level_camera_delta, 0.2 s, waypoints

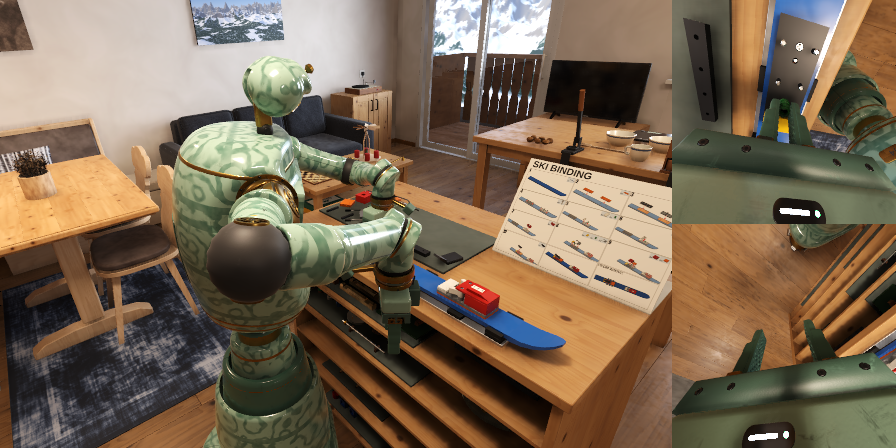R 83 524 591, 0 100 0, 3 0 100, 54. L 110 581 1046, -1 100 0, -78 -1 -62, 14. Base. Camera 653, -2 44 90, 100 4 0

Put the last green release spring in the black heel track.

R500500500 L500505500500500500486 B500500500
